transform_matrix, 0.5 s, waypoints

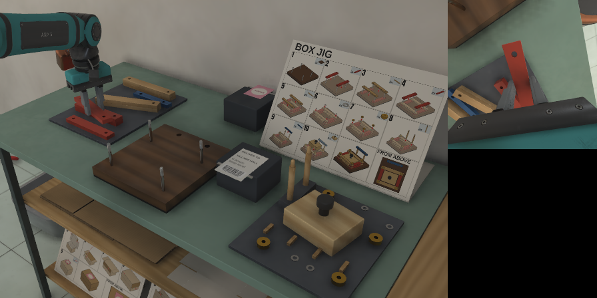R 642 127 94, 0 0 -100, -92 40 0, 29. Base. Camera -252 -759 730, 74 40 -54, 47 -88 -1
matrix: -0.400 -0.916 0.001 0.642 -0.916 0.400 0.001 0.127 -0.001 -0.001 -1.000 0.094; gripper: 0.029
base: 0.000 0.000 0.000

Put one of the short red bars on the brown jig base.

matrix: -0.883 -0.469 0.005 0.605 -0.469 0.883 -0.002 0.045 -0.004 -0.004 -1.000 0.123; gripper: 0.000
